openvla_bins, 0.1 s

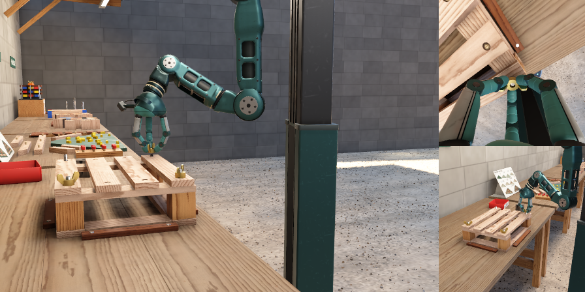R -201 4 1355, 0 99 12, 72 -9 69, 18, tips 0 -16 152, 15 9 152, -16 9 152. Base. Camera 306, 0 -99 -13

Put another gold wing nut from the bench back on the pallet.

128 129 128 128 128 128 5 128 126 129 131 129 130 125 130 130 128 128 128
